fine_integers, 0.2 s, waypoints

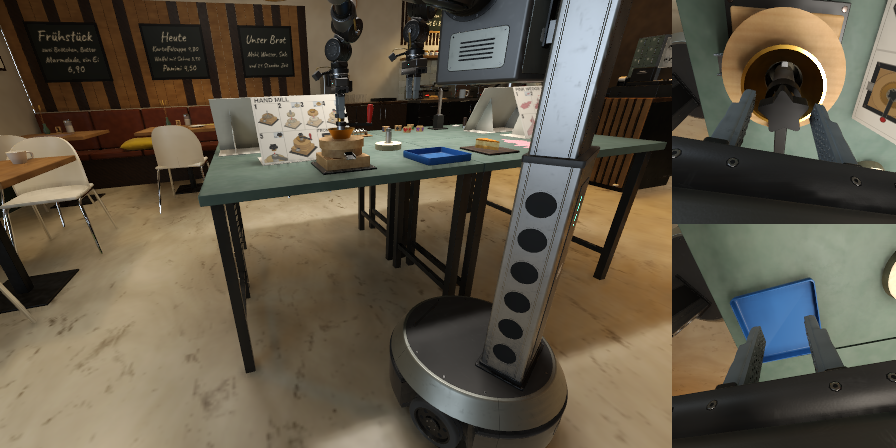R 436 -225 1031, 0 0 -100, 88 -48 0, 42. L 583 27 975, 0 0 -100, 79 -61 0, 57. Base. Camera -248 892 1049, 65 -64 -40, -71 -70 -4
43588,-22489,103130,27013,16035,45,4159,58268,2704,97537,28177,13880,-53,5694,0,0,0

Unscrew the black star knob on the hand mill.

43618,-22538,103115,26987,16146,45,4159,58271,2676,97459,30866,5627,-33,5693,-3,0,1
